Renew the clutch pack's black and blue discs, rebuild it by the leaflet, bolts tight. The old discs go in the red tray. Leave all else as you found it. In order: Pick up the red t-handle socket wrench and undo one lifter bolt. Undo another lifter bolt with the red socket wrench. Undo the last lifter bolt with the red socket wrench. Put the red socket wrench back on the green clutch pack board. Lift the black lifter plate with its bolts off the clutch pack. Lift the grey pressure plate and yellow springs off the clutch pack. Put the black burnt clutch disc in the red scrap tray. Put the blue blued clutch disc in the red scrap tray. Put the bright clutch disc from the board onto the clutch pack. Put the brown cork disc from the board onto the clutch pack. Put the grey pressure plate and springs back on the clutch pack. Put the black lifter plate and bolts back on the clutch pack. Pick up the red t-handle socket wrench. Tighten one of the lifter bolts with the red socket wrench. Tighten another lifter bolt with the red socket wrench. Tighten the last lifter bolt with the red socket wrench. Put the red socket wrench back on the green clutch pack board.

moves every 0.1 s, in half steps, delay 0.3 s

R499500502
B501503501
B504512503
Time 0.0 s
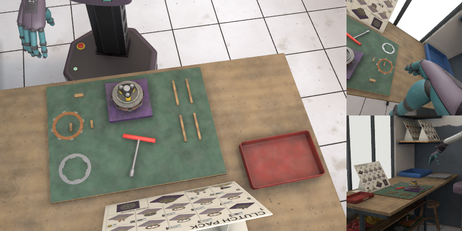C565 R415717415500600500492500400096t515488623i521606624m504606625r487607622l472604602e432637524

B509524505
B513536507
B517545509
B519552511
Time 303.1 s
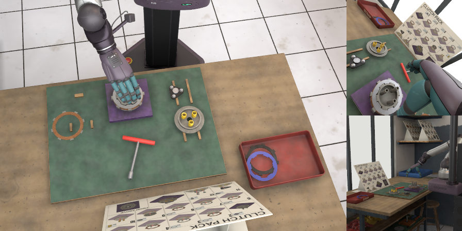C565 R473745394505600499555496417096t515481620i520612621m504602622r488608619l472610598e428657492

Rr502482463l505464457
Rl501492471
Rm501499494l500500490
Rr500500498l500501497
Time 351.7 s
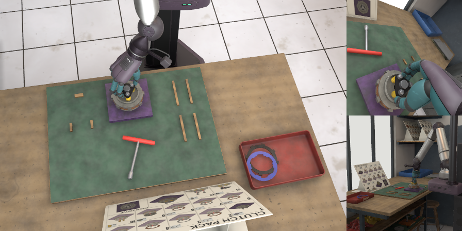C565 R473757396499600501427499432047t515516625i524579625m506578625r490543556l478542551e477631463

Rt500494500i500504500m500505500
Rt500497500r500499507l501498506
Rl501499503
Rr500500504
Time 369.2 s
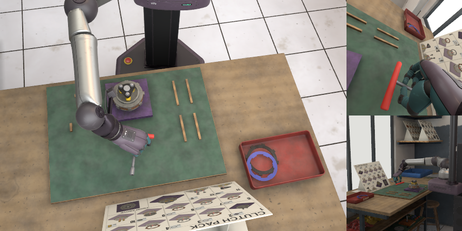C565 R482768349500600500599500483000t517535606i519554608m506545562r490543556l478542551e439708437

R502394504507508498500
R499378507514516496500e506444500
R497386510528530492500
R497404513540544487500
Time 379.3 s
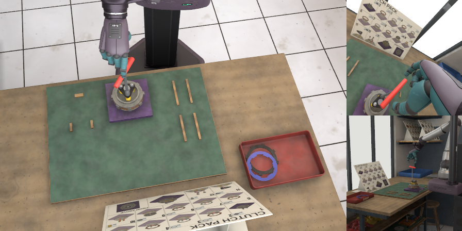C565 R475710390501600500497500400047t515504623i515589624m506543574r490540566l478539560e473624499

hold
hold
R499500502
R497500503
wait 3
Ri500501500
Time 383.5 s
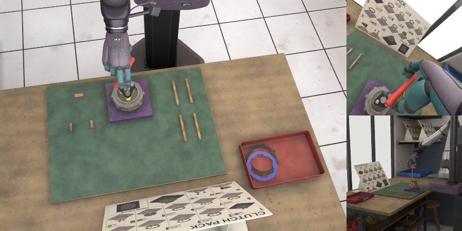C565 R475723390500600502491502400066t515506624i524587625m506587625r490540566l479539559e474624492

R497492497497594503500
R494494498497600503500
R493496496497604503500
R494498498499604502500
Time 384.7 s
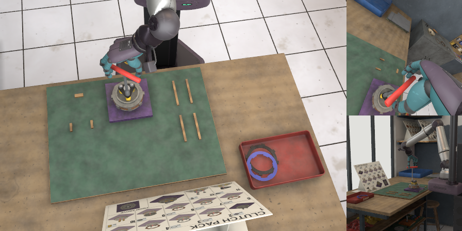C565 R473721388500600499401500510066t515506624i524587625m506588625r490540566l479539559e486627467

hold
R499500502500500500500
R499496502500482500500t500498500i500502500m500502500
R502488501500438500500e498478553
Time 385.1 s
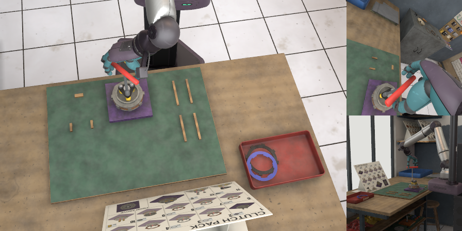C565 R473722389500600500403500524066t515506624i524587625m506588625r490540566l479539559e486629462

R503480503500394500500
R503476505500366500500
R505476507500360500500
R505478507499372502500
R503482505499388502500
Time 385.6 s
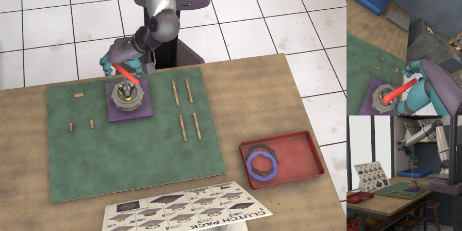C565 R473720388500600500401500488070t515504624i524589625m506589625r490540566l479539559e487625474

R503484505497400500500
R502488504497410500500
R499492504497416500500
R497494503497422500500e466502521
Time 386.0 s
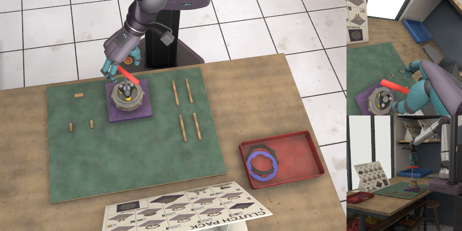C565 R474717389500600501428501431070t515504624i524589625m506589625r490540566l479539559e490621487

R496498502497422500500
R496498502498414499500
R497496503498406499500
R497494503498396499500
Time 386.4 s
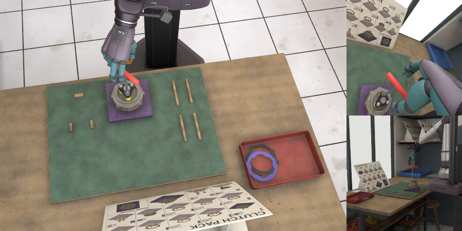C565 R475716390500600501469501405070t515504624i524589625m506589625r490540566l479539559e490621493

R496494505497380497500e293594504
R495494506497368497500
R492496506498358499500
R492500506498352499500
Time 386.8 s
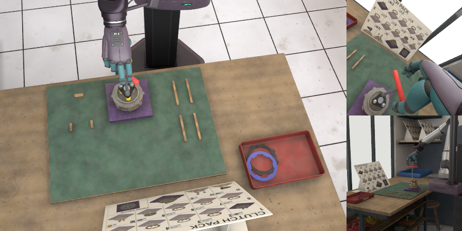C565 R475716390499600501519502402070t515504624i524589625m506589625r490540566l479539559e470625495

R493512505501348498500
R495526503501368498500
R499536502503452500500
R504538501503542500500
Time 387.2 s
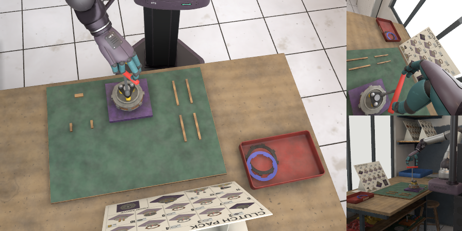C565 R474715391499600499581500442070t515504624i524589625m506589625r490540566l479539559e440644490

R507526504502610501500
R507514504502638501500
R506506500500646500500
R504504498500644500500
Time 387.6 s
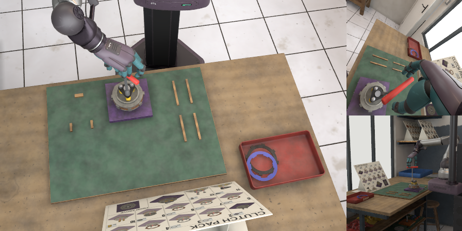C565 R473720390500600500598500479070t515504624i524589625m506589625r490540566l479539559e432656480

R501504498498630499500
R500502500497612500500
R498500499497598500500
R498496499499588502500e646454484
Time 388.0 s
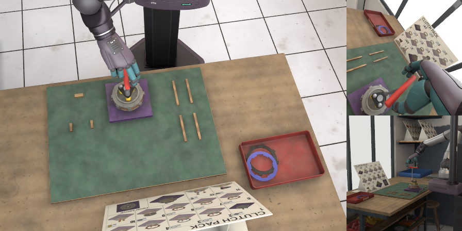C565 R474722390500600501555501416070t515504624i524589625m506589625r490540566l479539559e450636492

R500494497499580502500
R500492497497576503500
R500494497496574502500
R498494499499576502500e544498485
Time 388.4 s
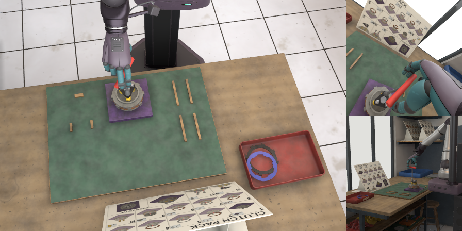C565 R474723390500600501499501400070t515504624i524589625m506589625r490540566l479539559e477623491

R497494497499584502500
R494494498499594502500
R494496498497606503500
R493496496497622503500
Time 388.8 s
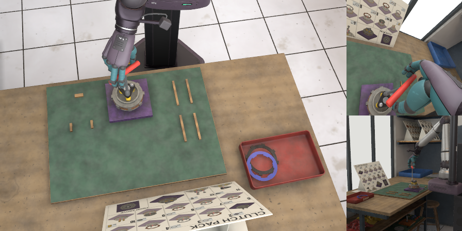C565 R475723390501600501458501409070t515504624i524589625m506590625r490540566l479539559e490621488

R493498496500636503500
R494498498500646503500e489538379
R496500502502632501500
R499500504503590503500
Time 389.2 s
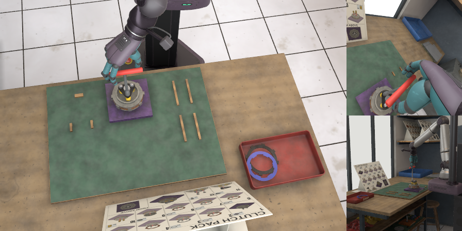C565 R474722389501600500411501455070t515504624i524589625m506590625r490540566l479539559e492623477

hold
R500500506502518501500
hold
hold
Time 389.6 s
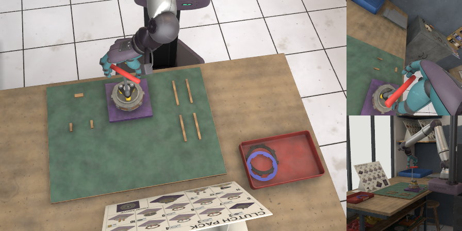C565 R473722388500600499401500516070t515504624i524589625m506590625r490540566l479539559e491628465

hold
R500492500501452498500
R502484501501404498500
R505476504500368500500
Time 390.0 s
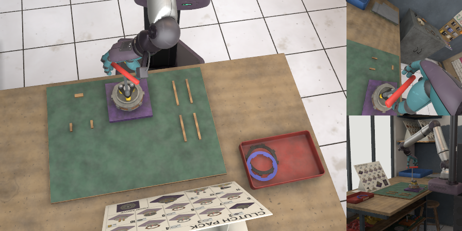C565 R473722389499600500403499524070t515504624i524589625m506590625r490540566l479539559e491629462

R505472507500356500500
R505476507499368502500
R503480505499384502500
R503482505497398500500
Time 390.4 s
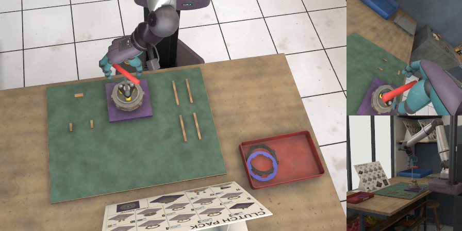C565 R473720388501600500401501484070t515504624i524589625m506590625r490540566l479539559e491625472

R502486504497408500500
R499490504497418500500e488498537
R497494503497424500500e475502523
R497496503497428500500
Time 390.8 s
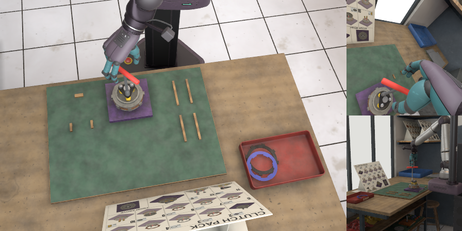C565 R474717389500600501434501425070t515504624i524589625m506590625r490540566l479539559e493621488

R497498503497426500500
R499498502497420500500e420512508
R497498503498414499500
R497496503498406499500
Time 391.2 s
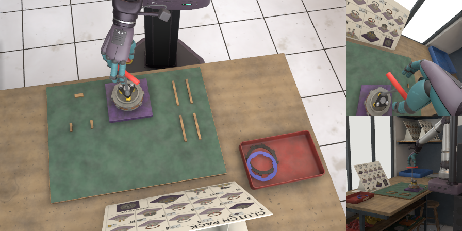C565 R475717390500600501473501404070t515504624i524589625m506590625r490540566l479539559e490621493

R496494505498388499500
R496494505498370499500e326580477
R495496506498356499500
R493502505498350499500
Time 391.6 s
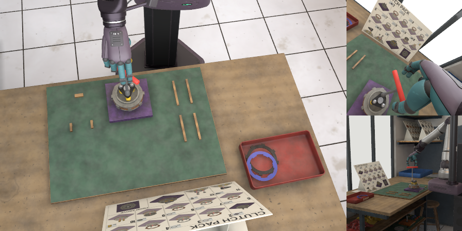C565 R474717390499600501519501402070t515504624i524589625m506590625r490540566l479539559e476623494

R493512505500348500500
R493524505501370498500
R497534503503452500500
R502538501503542500500
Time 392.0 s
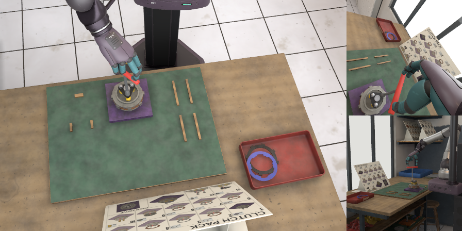C565 R474716391499600499587500451070t515504624i524589625m506590625r490540566l479539559e444642484

R505528504502610501500
R506514502502638501500
R504506501500650500500
R504504498500648500500
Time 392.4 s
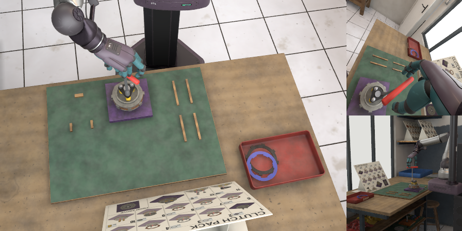C565 R473720390500600500598500479070t515504624i524589625m506590625r490540566l479539559e440647479

R501502498499628502500
R500500500499606502500
R498498499497588500500
R498496499497580500500
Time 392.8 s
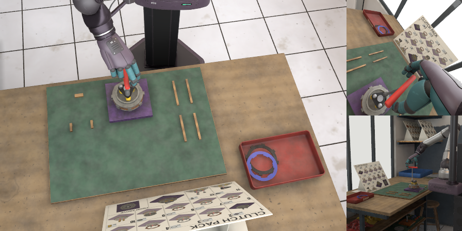C565 R474722390500600501545501411070t515504624i524589625m506590625r490540566l479539559e465627491

R500496497496574502500
R501494498499570502500
R501494498499568502500
R498494499499568502500
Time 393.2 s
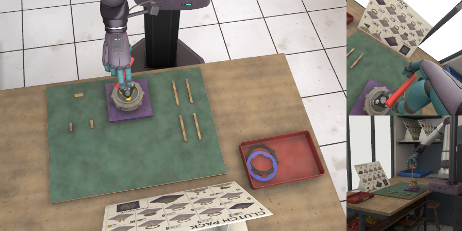C565 R474723390501600501496501400070t515504624i524589625m506590625r490540566l479539559e485622490

R496496499499574502500
R495496496499584502500
R495496496497590503500
R495496496497604503500
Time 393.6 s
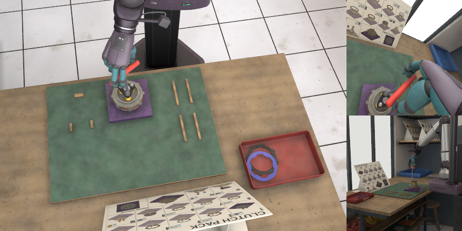C565 R475723390501600501463501407070t515504624i524589625m506590625r490540566l479539559e493621488

R494496498500622503500e504518420
R493498499500638503500
R493500499502648501500
R496500502502626501500
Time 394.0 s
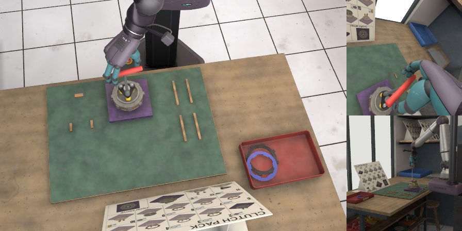C565 R474722389501600500424501436070t515504624i524589625m506590625r490540566l479539559e496621483

R499500504502582501500
R500500506
hold
hold
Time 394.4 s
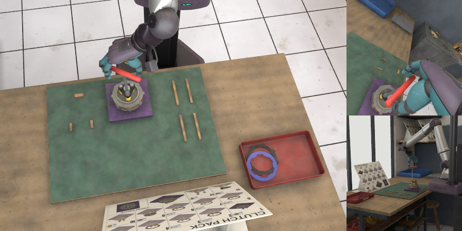C565 R473722388500600499400500507070t515504624i524589625m506590625r490540566l479539559e497626467

hold
R502492501501452498500
R502484501501404498500
R505476504500368500500
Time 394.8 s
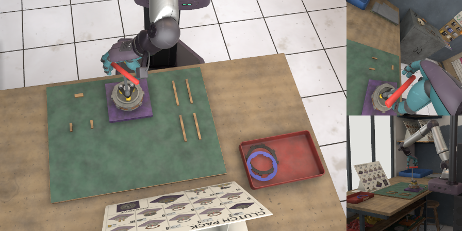C565 R473722389499600500403499524070t515504624i524589625m506590625r490540566l479539559e497628463

R505474507500358500500
R506478505499368502500
R503480505499382502500
R503484505497396500500
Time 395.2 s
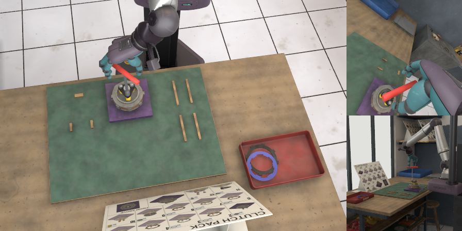C565 R473720389501600501403501474070t515504624i524589625m506590625r490540566l479539559e497623477

R500486506497408500500e487494549
R499490504497418500500e479498534
R497494503497424500500e468500523
R497496503497428500500
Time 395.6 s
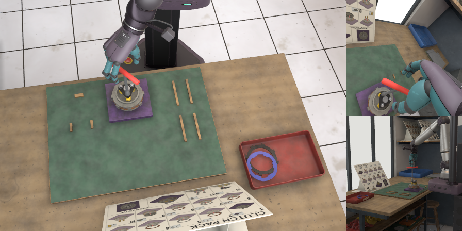C565 R475717389500600501440501420070t515504624i524589625m506590625r490540566l479539559e496620490

R497496503498428499500
R497496503498424499500
R497498503498420499500e422512500
R497498503498416499500
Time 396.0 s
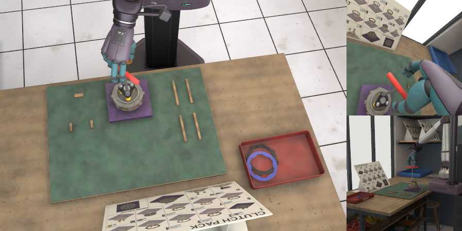C565 R475717390499600501479501402070t515504624i524589625m506590625r490540566l479539559e491620492

R497496503498400499500
R499496504498378499500
R496496505498362499500
R493498505498352499500
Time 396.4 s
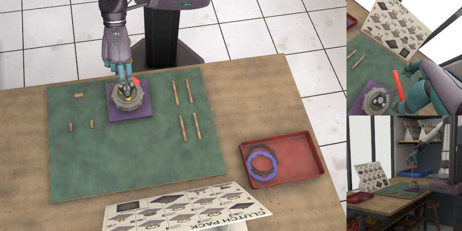C565 R474717390499600501517501401070t515504624i524589625m506590625r490540566l479539559e482622492

R491508505500350497500
R491520505501354498500
R495532503501424498500
R500538503502516501500
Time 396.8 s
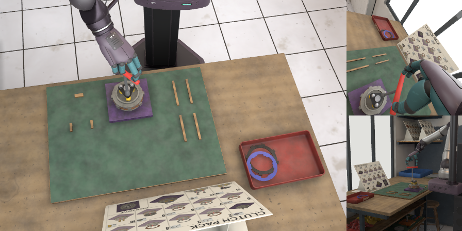C565 R474716391499600500584501446070t515504624i524589625m506590625r490540566l479539559e453635483

R505530504502594501500
R506516505502634501500
R504508501500648500500
R503504497500652500500
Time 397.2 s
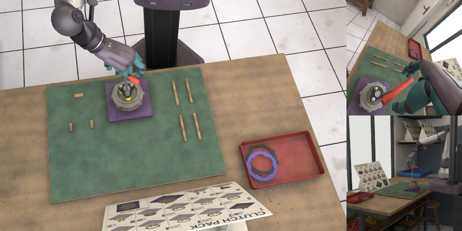C565 R473721390500600500597500476070t515504624i524589625m506590625r490540566l479539559e448640479

R500502497499636502500
R498500499497614500500
R498498499497596500500
R498498499497584500500
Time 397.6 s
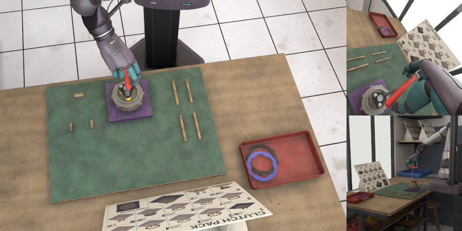C565 R474722391500600501559501419070t515504624i524589625m506590625r490540566l479539559e462629488

R501496498499576502500
R501494498499570502500
R501494498497568503500
R498494499499566502500
